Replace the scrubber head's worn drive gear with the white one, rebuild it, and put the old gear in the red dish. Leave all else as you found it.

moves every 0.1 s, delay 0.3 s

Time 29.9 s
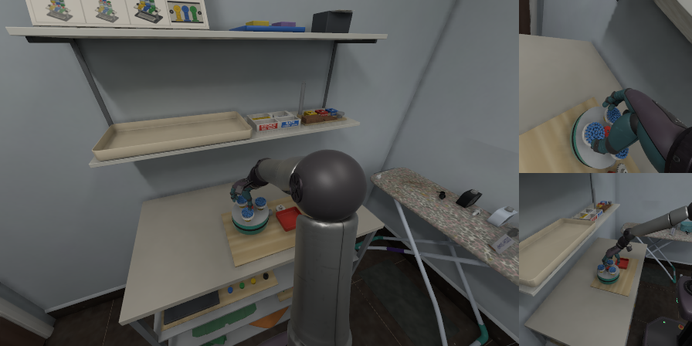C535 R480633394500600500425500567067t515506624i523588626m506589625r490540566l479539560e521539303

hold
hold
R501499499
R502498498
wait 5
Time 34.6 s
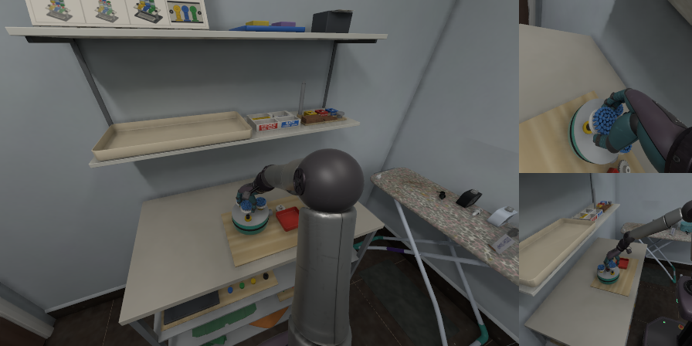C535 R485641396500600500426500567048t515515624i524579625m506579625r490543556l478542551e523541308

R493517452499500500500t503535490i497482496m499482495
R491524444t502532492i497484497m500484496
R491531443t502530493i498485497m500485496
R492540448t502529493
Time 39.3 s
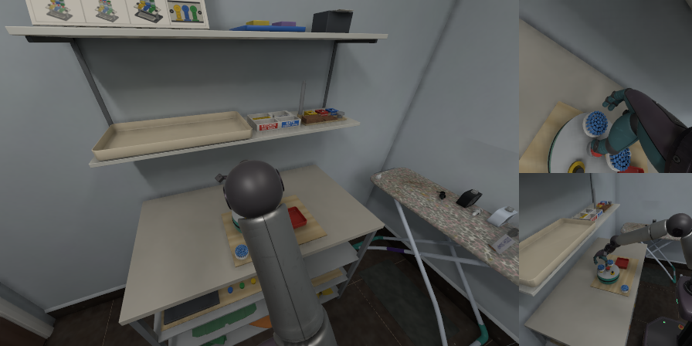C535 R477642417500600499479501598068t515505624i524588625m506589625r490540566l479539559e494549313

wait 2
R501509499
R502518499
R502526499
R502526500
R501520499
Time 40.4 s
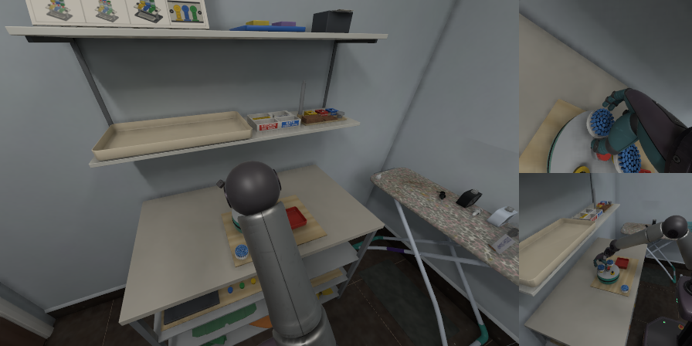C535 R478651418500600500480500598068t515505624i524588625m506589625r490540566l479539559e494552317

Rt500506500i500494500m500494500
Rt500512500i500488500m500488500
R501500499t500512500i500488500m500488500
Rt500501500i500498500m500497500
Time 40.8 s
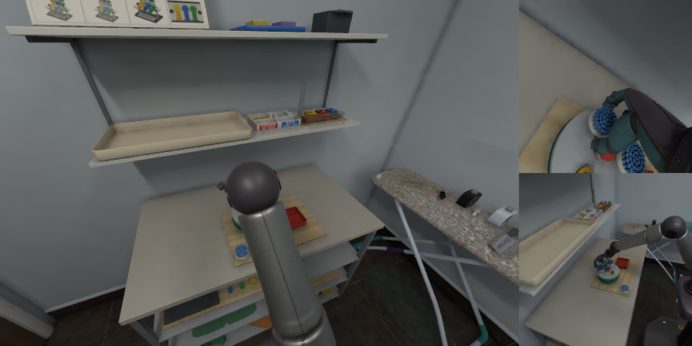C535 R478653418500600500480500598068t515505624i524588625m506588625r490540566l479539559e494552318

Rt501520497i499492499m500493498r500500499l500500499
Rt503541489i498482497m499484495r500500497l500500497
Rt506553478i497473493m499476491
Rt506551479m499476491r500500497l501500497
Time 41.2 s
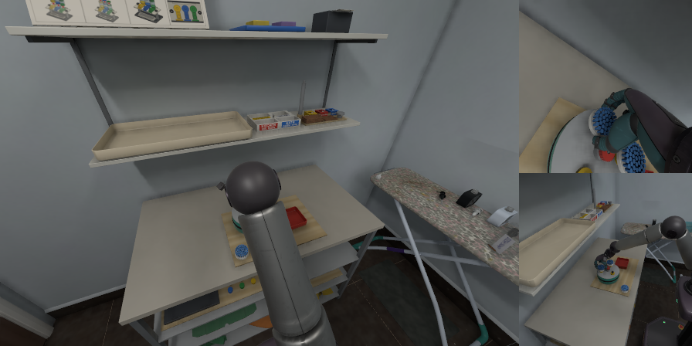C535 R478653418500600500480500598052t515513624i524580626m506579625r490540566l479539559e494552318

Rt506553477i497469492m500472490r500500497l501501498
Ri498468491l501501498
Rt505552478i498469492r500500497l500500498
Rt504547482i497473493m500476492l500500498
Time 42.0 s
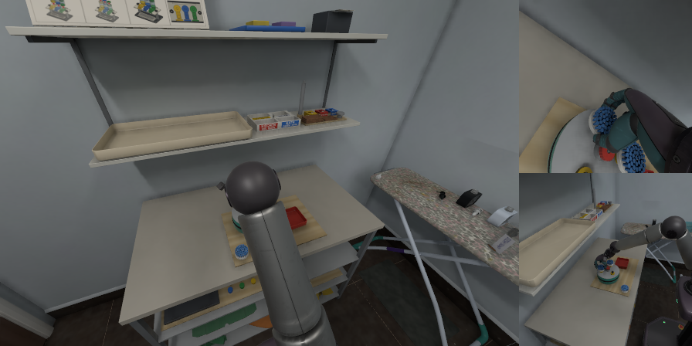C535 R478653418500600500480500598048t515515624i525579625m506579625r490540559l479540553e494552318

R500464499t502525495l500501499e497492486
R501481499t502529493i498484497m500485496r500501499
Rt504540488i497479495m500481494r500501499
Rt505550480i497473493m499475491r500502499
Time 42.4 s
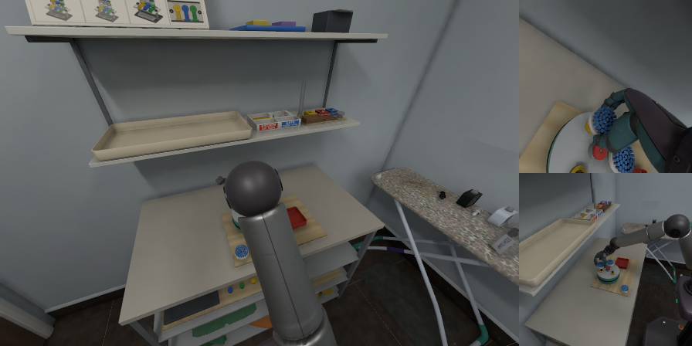C535 R478643418500600500480500598049t515514625i524579626m506578625r490541557l478541551e495549314

Rt506554477i497471492m499473490
Rt506554476i497470492
Rt506552477i497471492
Rt505548482i497474494m500477492
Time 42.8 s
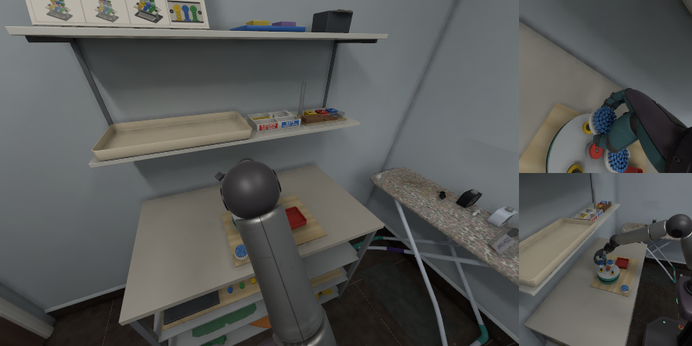C535 R478641418500600500480500598048t515515624i524579625m505578625r490543556l478542551e494549313

Rt504541487i497478495m501480494
R500500499t503533491i498482497m501484496
R491504497t502526495i498486498m501488497
R479508494t502522495i498488498m500489497
R461516490t502522496m500490498
R447522486t503529493i498484497m500486496
R438528484t504543487i498477495m500480494
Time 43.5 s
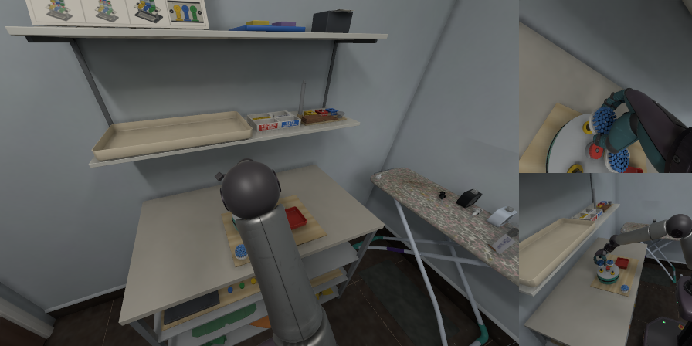C535 R476642417500600500480500598049t515514625i524579626m506578625r490543556l478542551e492550313

R436533484t506554477i497471492m499474490
R439539485t506554477i497470492m499473490
R443545485t506555475i497469491m499472489
R450549486t506554477m500472490
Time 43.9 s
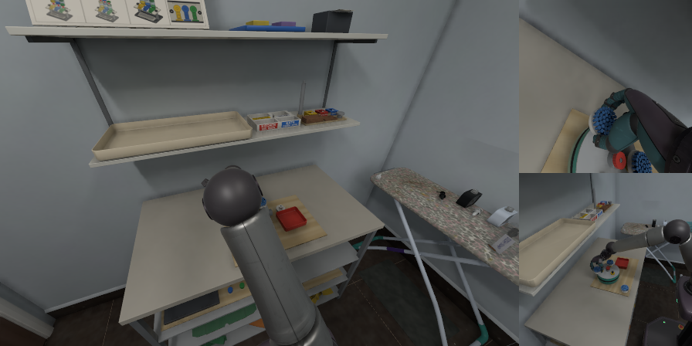C535 R457651413500600500480500598048t515515624i524579625m506578625r490543556l478542551e481555311

R458549489t505549481i497472493m501475492
R472544492t504543486i497476495m501479494
R485537495t503535490i497481496m501483495
R495526497t502528494i497484498m500486497
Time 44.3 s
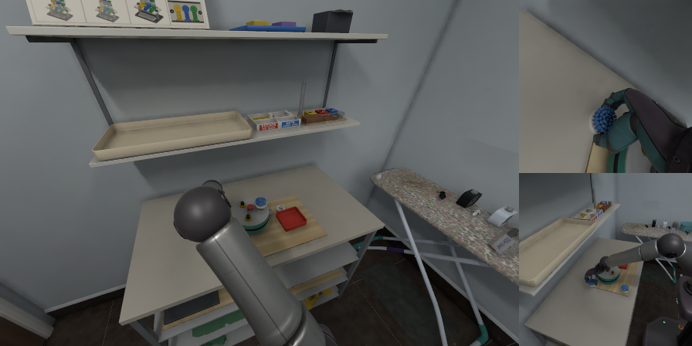C535 R441664409500600500480500598048t515515624i525579625m505578625r490543556l478542551e468566311

R499516499t501519497i498489499m500490498
Rt500507500i500496500m500497500
R501503500t500499500i501501500m500501500
Rt500498500i501503500m500503500
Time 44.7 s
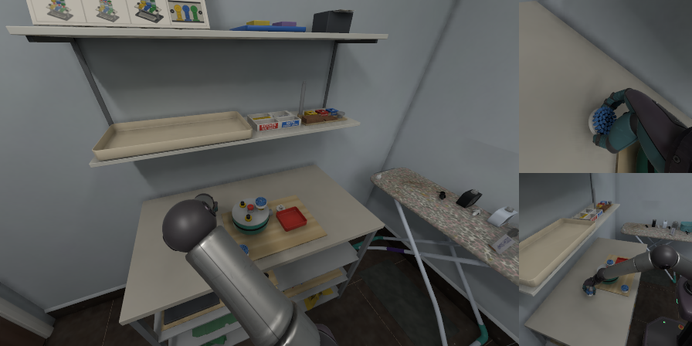C535 R436676408500600500480500598049t515514625i524579626m506578626r490543556l478542551e464572313

Rt501497500i500505500m500505500
Rt501487498i499514499m500514499r500498504l500498504
Rt500491499i499510499m500511499r500499503l500499503
Rt500496500i499503500m500503500r500498506l501498506
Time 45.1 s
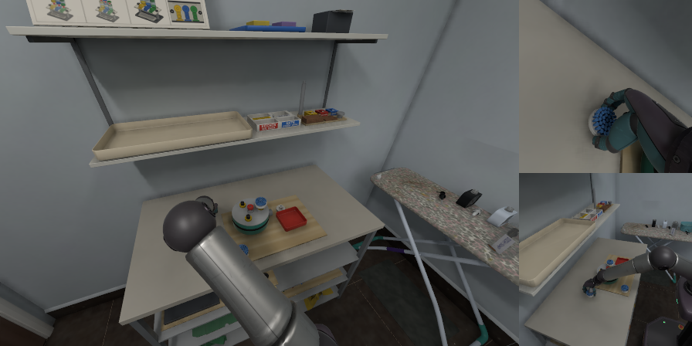C535 R435677408500600500480500598055t515511625i525581626m506581626r490543556l478542551e463573313

Rt499502500
Rt500503500i500497500r500500504l500500503
Rt500502500m500499500r500500502l500500502
Rr500500502l500500502
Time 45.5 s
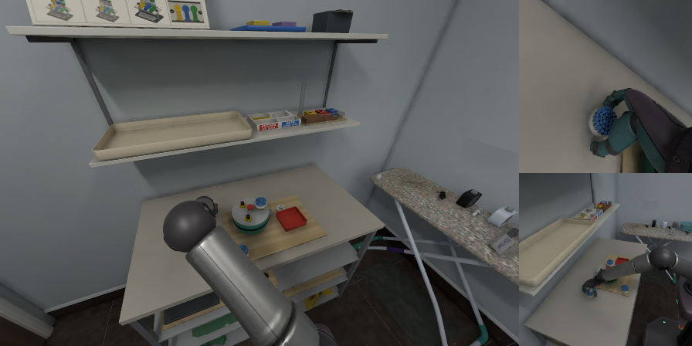C535 R436677408500600500480500598071t515503624i524590626m506589625r490541562l479539557e463573313

hold
Rr500500502
Rr500499501
R501494499r500499501
R501485499
R503470499
R505453500
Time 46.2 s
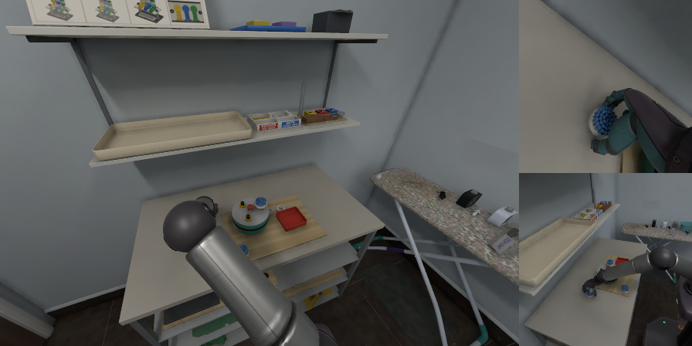C535 R435677408500600500480500598068t515505624i524588625m506588625r490540566l478539559e463572313

R515444501
R530444502
R546452504e532467494
R557459505e537468498
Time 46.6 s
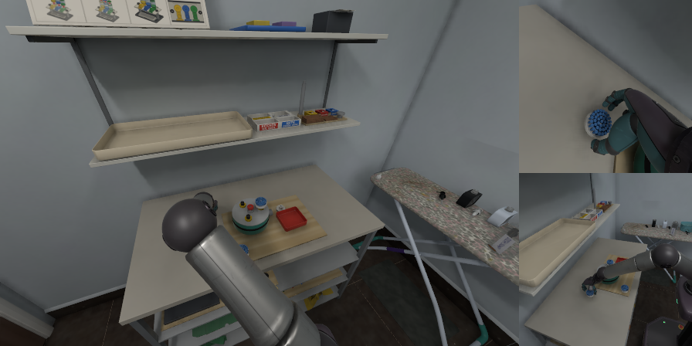C535 R436667408500600500480500598068t515505624i524588625m506588625r490540566l478539559e467566310

R562465506
R564468505
R566472505
R567475505
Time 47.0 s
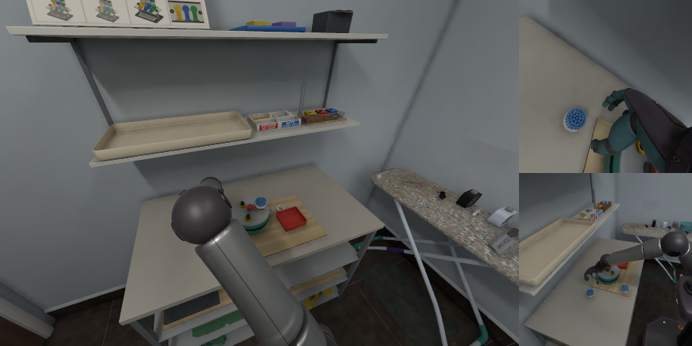C535 R450652409500600500480500598068t515505624i524588625m506588625r490540566l478539559e478555308

R569481506
R570487506
R569492506
R565496505
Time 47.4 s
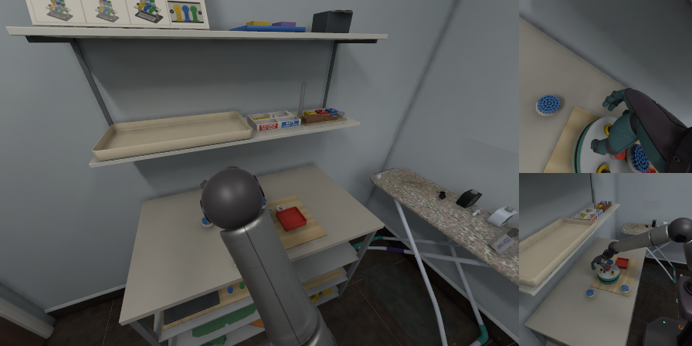C535 R473643411500600500480500598068t515505624i524588625m506588625r490540566l478539559e492548308

R554499504
R539504503
R523505501
R511504500
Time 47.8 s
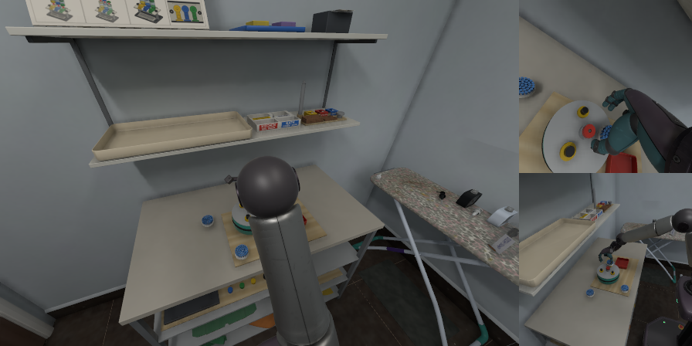C535 R492641413500600500480500598068t515505624i524588625m506588625r490540566l478539559e505545310

hold
hold
hold
hold
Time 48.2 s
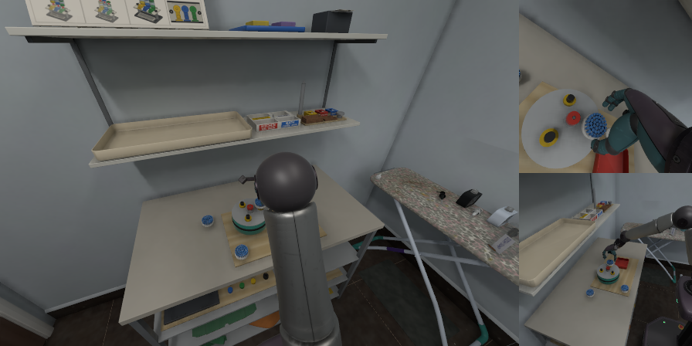C535 R499642414500600500480500598068t515505624i524588625m506588625r490540566l478539559e508545312

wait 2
R501509499
R501518499
R501526499
R501526500
R501521499
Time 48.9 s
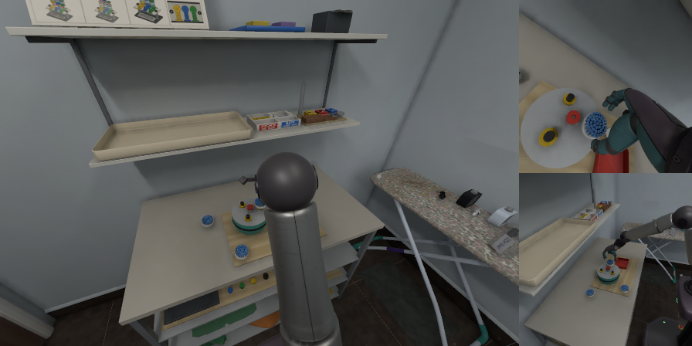C535 R500645414500600500480500598068t515505624i524588625m506588625r490540566l478539559e508545313

R501514499
hold
hold
hold
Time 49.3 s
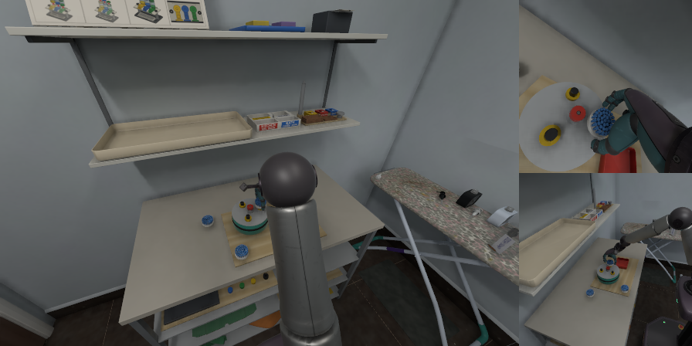C535 R500652414500600500480500598068t515505624i524588625m506588625r490540566l478539559e509547317

Rt500507500i500493500m500494500
Rt500513500i500487500m500488500
R501500499t500513500i500488500m500488500
Rt500505500i500498500m500498499
Rt502524496i498490499m500492497r500500498l501500498
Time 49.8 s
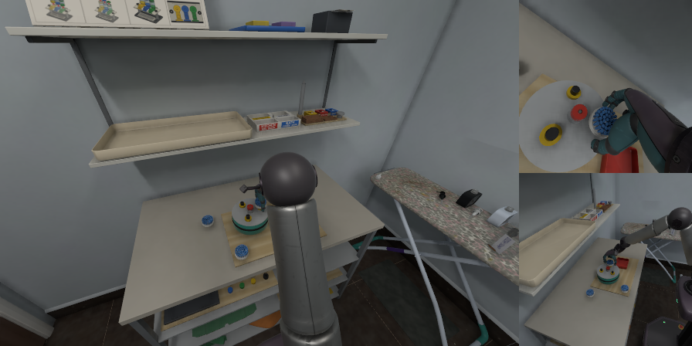C535 R500653414500600500480500598061t515509624i524584625m506585626r490540566l478539559e509547317

Rt504544486i497479496m500482494r500500497
Rt505552479i497472494m499476492r500500497l501500497
Ri497472493r500500497
Rt506553477i497468491m500472490r500500497l500500498
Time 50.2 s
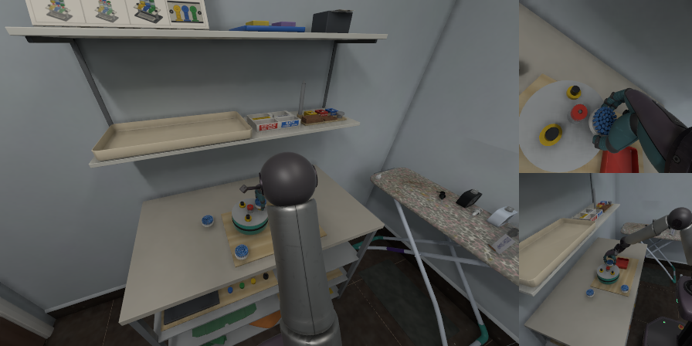C535 R500653413500600500480500598049t515515624i524580625m506580625r490540564l479539558e510547317

Rt506552477r500500497l500500498
Rt505551478i498469492m500473491r500500497l500501498
Rt504547482i497473494m499476493r500500497l501501498
Rt504541486i497477495m499480494l500501498
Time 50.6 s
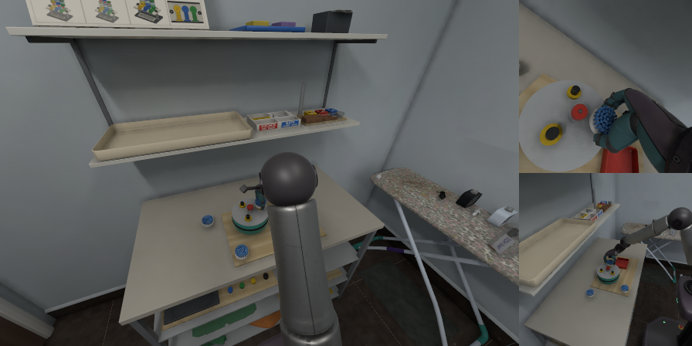C535 R500653414500600500480500598048t515516624i524580625m506579625r490540561l479539556e510547317

R500488499t503534491i497481497m500483496r500501498l500501498e494497494
R501467499t503531492i498482497m500485496
R500457500t502529493l500501498
R500464500t502528493i498483497m500486496r499501499
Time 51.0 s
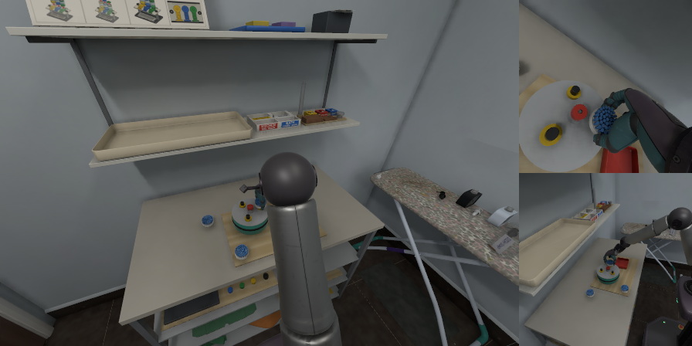C535 R500653414500600500480500598048t515516624i524580625m506579625r490540558l479540553e509547317

Rt503533491i497480497m500483496
R501495499t504541486i497476495m500480494r499502499
Rt505547482i497473493m500476492
Rt505548481i497472493
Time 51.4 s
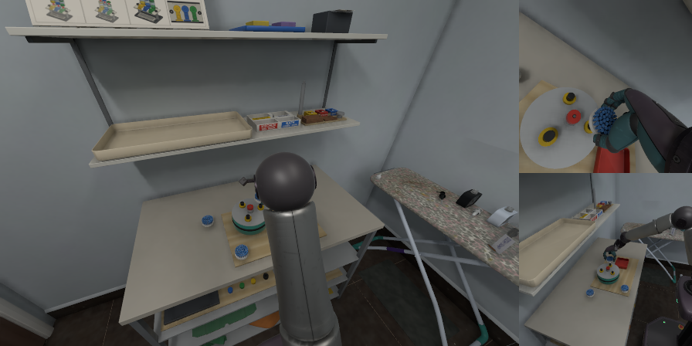C535 R500642414500600500480500598049t515515624i524580625m506579625r490541557l478542551e507545312

R501499499
Rt505547483i497474494m500477493
Rt504543485i497475495m500479494
Rt504540487i498477495m500481494
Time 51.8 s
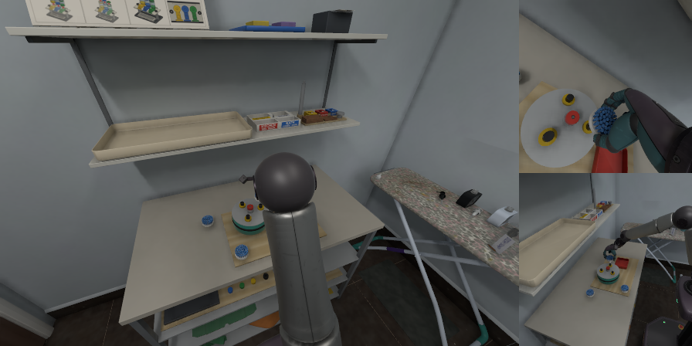C535 R500642414500600500480500598048t515516624i524579625m506579625r490543556l478542551e507544311

R501500498t503533491i498482497m500484496
R505503491t503531492m500485497
R510506482t503529493i497483497m500486497
R518512467
R524518454t503533492i498481497m500484496
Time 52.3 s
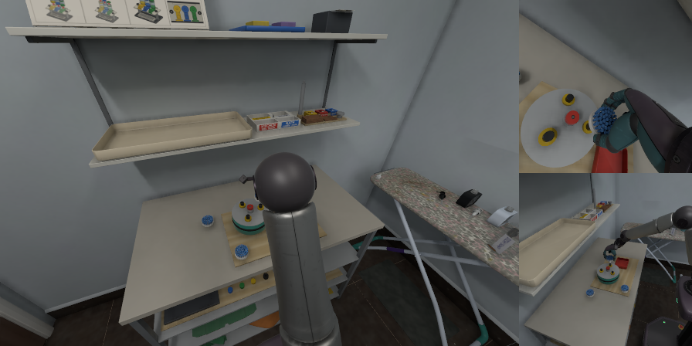C535 R500642413500600500480500598049t515515624i525579626m506579625r490543556l478542551e507544311

R529522446t503539488i498478495m500481494
R530525443t504544485i497476494m499479493
R526528451i497476494
R522532460
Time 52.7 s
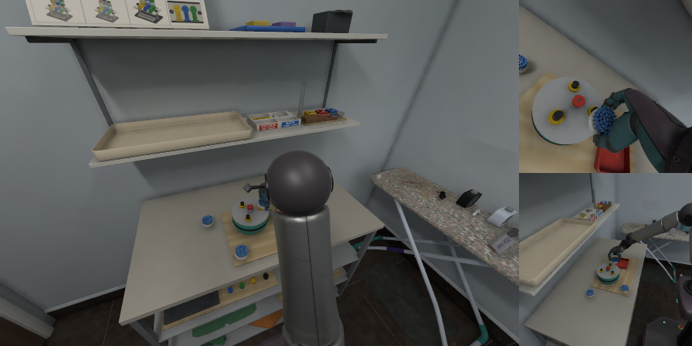C535 R508648399500600500480500598049t515515624i525579625m506579625r490543556l478542551e514540305

R517535468499500500500
R514539475
R511541480t504542486i497477495m501481495
R507540486t504540487i497479495m501482495
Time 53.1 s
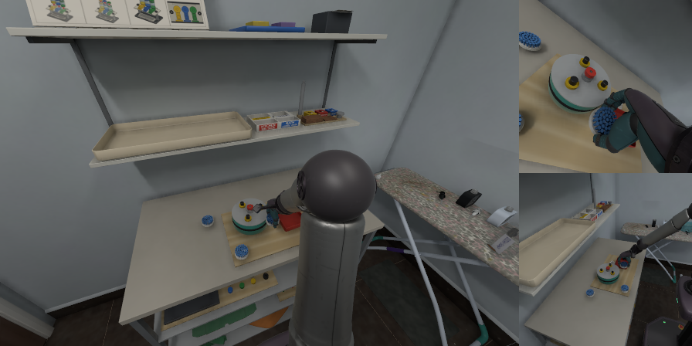C535 R514657387500600500480500598048t515515625i524579625m505578625r490543556l478542551e527539303

R504534492t504539488i497479496m501483495e555528524
R501526496t504538489e541525520
R500517499i498479496e527518514
R500510499t502522496i499488498m500490498e514511509
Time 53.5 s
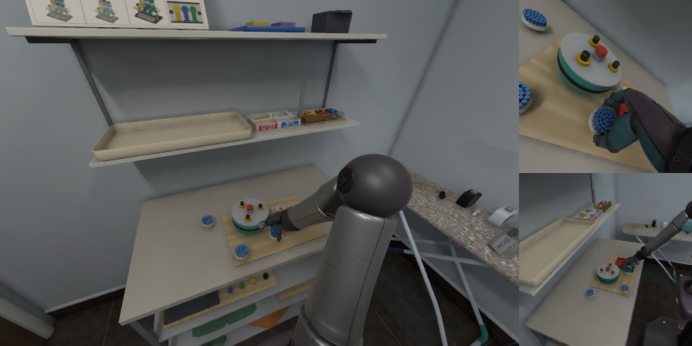C535 R516670381500600499480501598049t515515624i524579625m506579625r490543556l478542551e545546310

R500505499t500502500i500499500m500499500e507506505
R500502499t500498500i499502500m500502500e503503502
Rt500497500i499504500m500504500e501501501
Rt500490499i499509500m500509500r500499502l500499501
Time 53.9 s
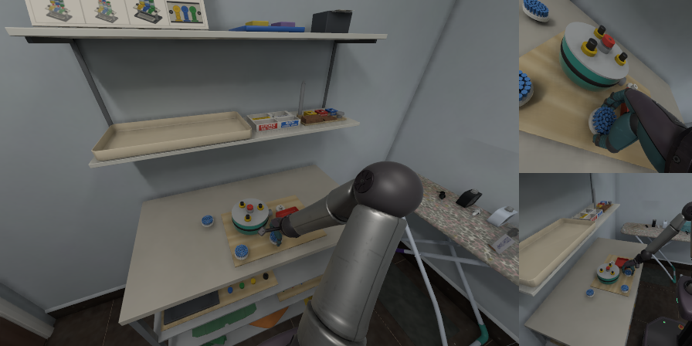C535 R516675381500600499480501598050t515514625i525579625m506579625r490543556l478542551e552550313

Rt500488499i500512500m500512500r500499504l500499503
Rt500493500i500505500m500506500l501498506
Rt500499500i500499500m500501500r500499506
Rt500503501m500498500l500499502
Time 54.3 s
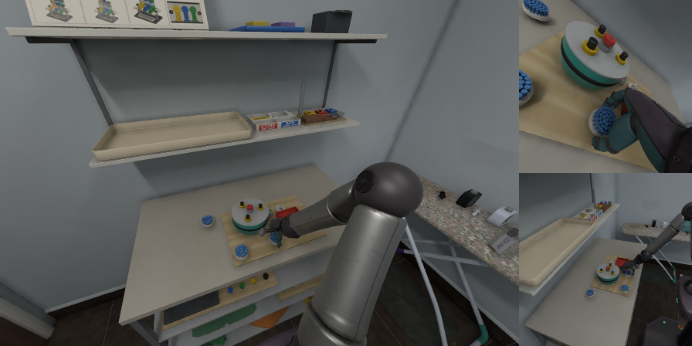C535 R516675381500600499480501598069t515505624i524589626m506588626r490542558l478541552e553551314

Rt500503500r500499505l500500502
Rr500500502
Rr500500502l501499502
Rl500500502
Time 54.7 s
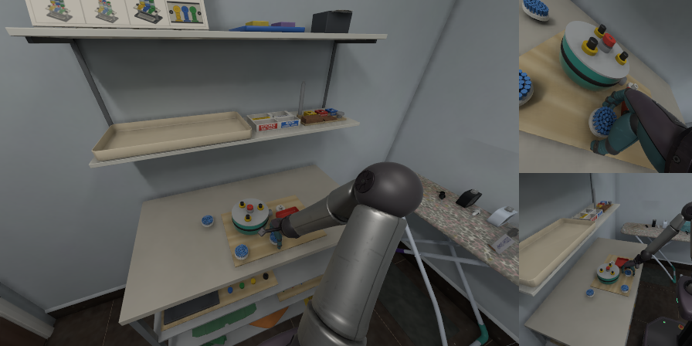C535 R516675381500600499480501598069t515504625i524588626m506589626r490540564l478539557e553551314

Rl500500502
hold
hold
Rl501500500
hold
R499500499
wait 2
R500499499
hold
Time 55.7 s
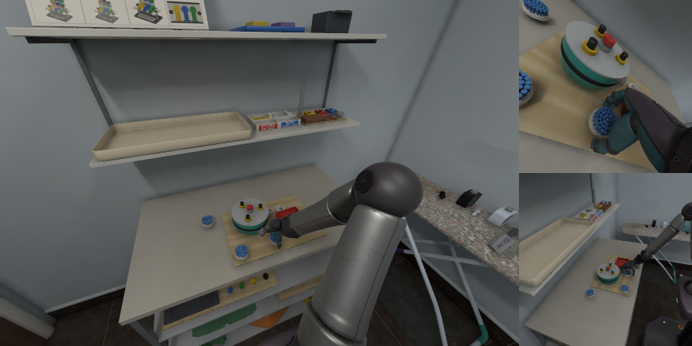C535 R516675381500600499480501598068t515505624i524588626m506589626r490540566l479539560e553551314

R501498499
R500490499
R500481499
R500476499500502500500
R500476499500504500500
R500478499500506500500
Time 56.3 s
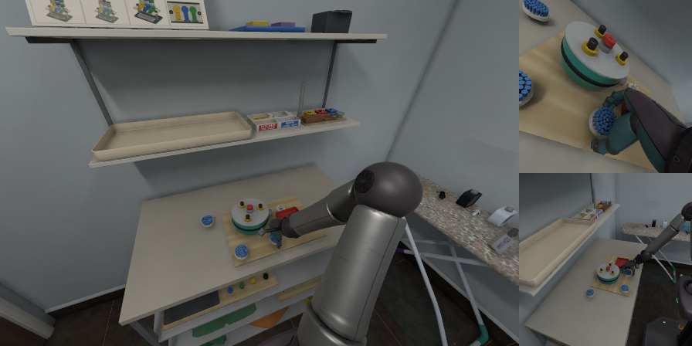C535 R516674381500600499480501598068t515505624i524588626m506589626r490540566l479539560e550549312

R500480499500507500500
R500480499500507500500
R500481499500507500500
R499480500500507500500t500505500i500496500m500495500
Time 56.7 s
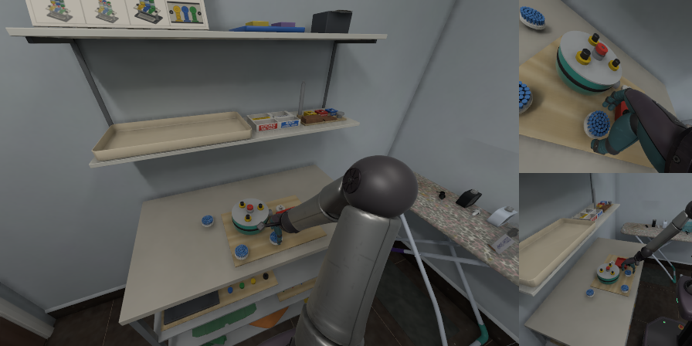C535 R516667381500600499484501599068t515505624i524588626m506589626r490540566l479539560e539542306

R498483501500509500500t500513500i500489500m500488500
R497486503501511500500i500489500m500488500
R497489503501512500500t500510500i500489500m500489500
R497491504501513500500t500510499i500495499m500494499r500500499l500500499
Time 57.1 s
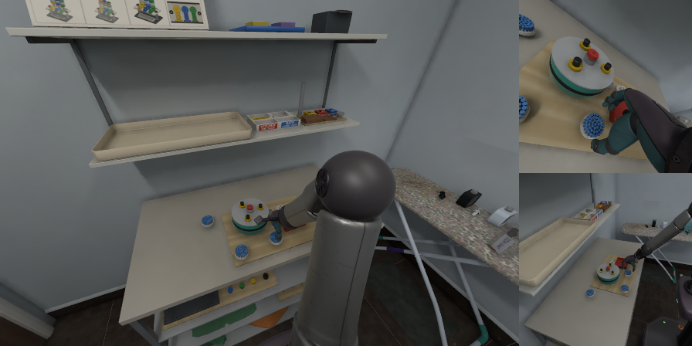C535 R516661381500600499492501600063t515508624i524586626m506586626r490540566l479539560e523538301

R496492503500513500500t499500500i500497500m500497500r501500500l500499500
R496492504500514499500t500507499i500494499m500495499r500500499l500500499
R496491504500514499500t502523494i499486497m500487496r500500498l500501498e446512490
R496491504500514499500t500499500i500501500m500501500r500500501l500500501e449514489
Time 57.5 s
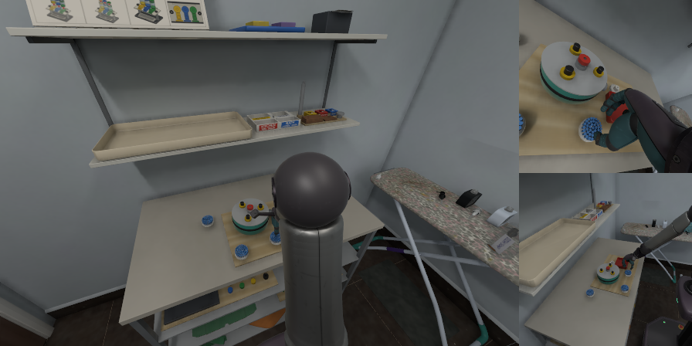C535 R515658383499600499505501600036t515522624i524574625m506573625r490540566l479539559e507539299

R494490507500519500500r500500501l500500501e437524489
R489490512500526500500t499486503e417540489
R483488517501532499500e408555489
R477485521501538499500e411566491
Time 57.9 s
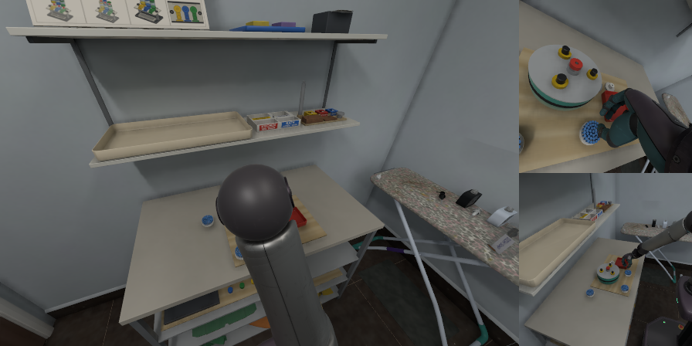C535 R513655384500600499521501598023t516530623i523568624m506568624r490540565l479539559e490543296

R475484523501544499500e419577497
R473485526501549499500e432584508
R471489528501553499500
R469492529501555499500
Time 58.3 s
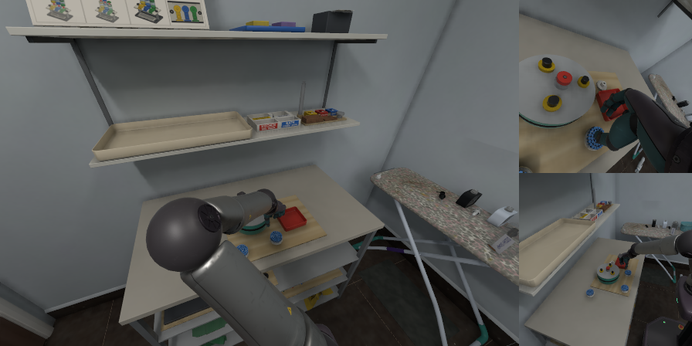C535 R508651390499600499553501585037t515521624i524573625m506573625r490540566l478539559e461562294

R468495529500556500500
R470497528500554500500
R473498526500549500500
R479499520500540500500
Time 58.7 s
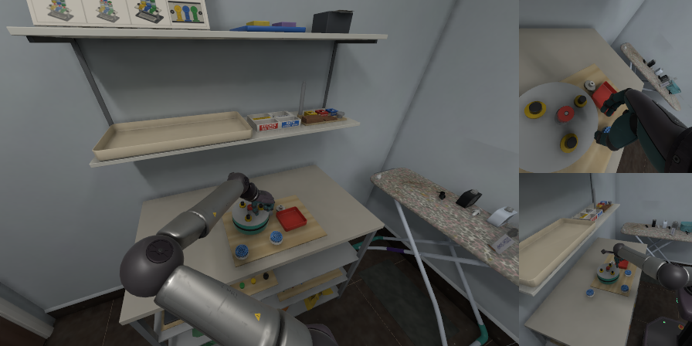C535 R498648399500600500591500542037t515521624i524573625m506573625r490540566l478539559e449587303

R486499514500529501500
R492498508500518501500
R497498504
hold
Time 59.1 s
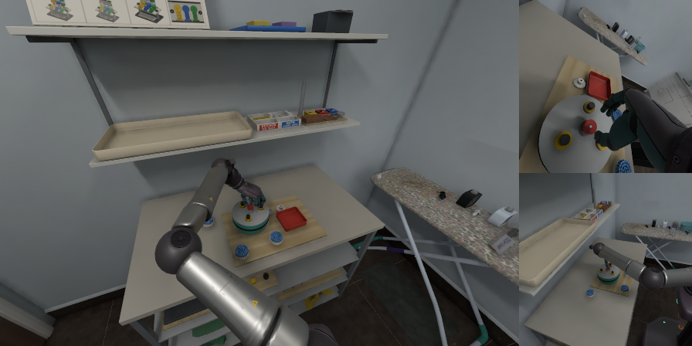C535 R489647407502600500600499491037t515521624i524573625m506573625r490540566l478539559e455597320

hold
hold
R502499500500500501500
hold
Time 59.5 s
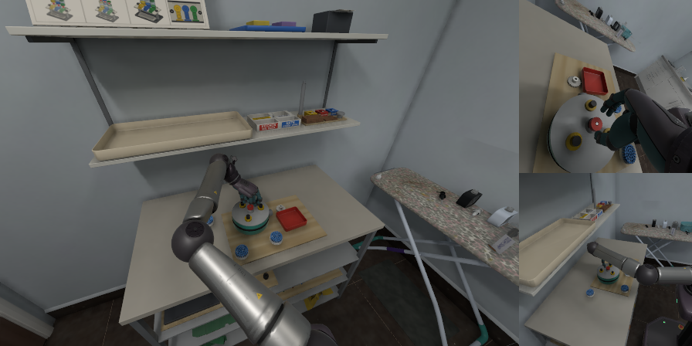C535 R487647409501600500598499479037t515521624i524573625m506573625r490540566l478539559e457598323

hold
hold
R501500499
hold
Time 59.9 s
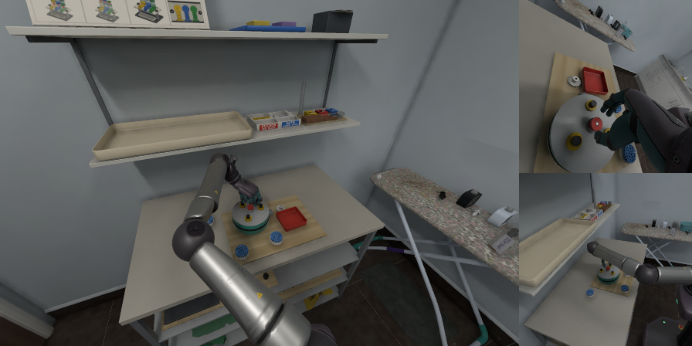C535 R487647409500600500598500479037t515521624i524573625m506573625r490540566l478539559e457598323

hold
hold
hold
R502499500
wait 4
R501506499
R501513499e498509502
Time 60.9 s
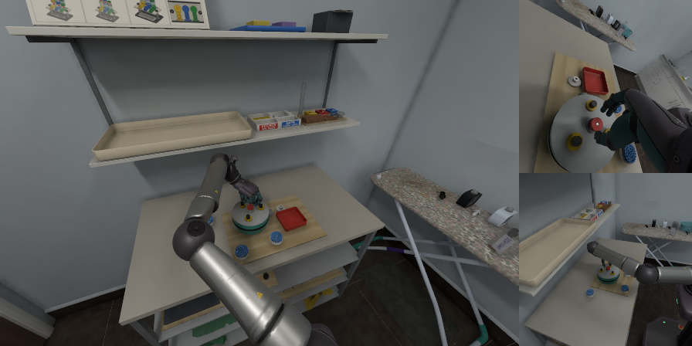C535 R488647409500600500598500479037t515521624i524573625m506573625r490540566l478539559e457598323

R501518498e496513501
R502518499
R502514499
R502509499
hold
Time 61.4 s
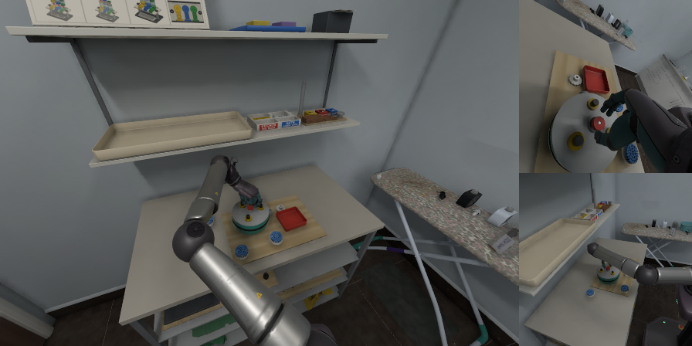C535 R487651409500600500598500479037t515521624i524573625m506573625r490540566l478539559e456601323

hold
hold
Rt500507500i500494500m500494500
R501500500t500504500i500498500m500499500
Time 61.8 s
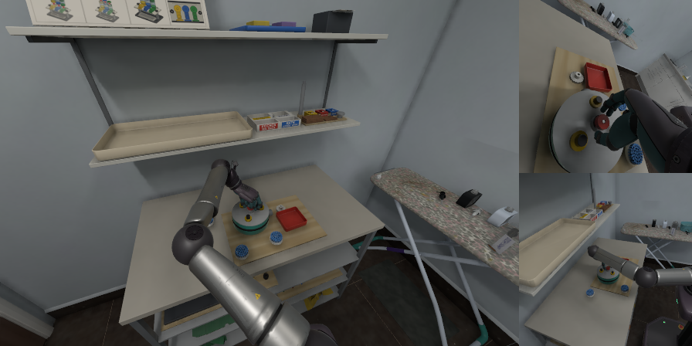C535 R488654409500600500598500479037t515521624i524573625m506573625r490540566l478539559e456602323

Rt501515497i499494499m500494498r500500498l501500499
Rt500505500i500495500m500495500r500500501l501500500
R502500499t500498500i500496500m500496500r500500501
Rt500499500i500501500m500501501r500500501l500500501
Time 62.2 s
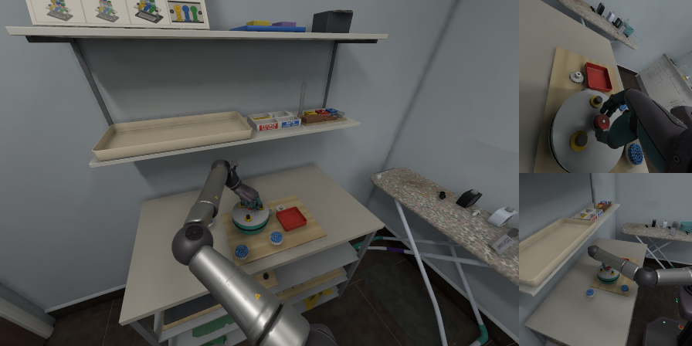C535 R487654409500600500598500479027t515527624i523569625m506570625r490540565l479539559e456602323

Rt501515495i499495498m500496498r500500498l500500499
Rt503528490i499489496m499490495r500500497l500500497
Rt504533487i498485495m499486494r500500497
Rr500500497l501500497
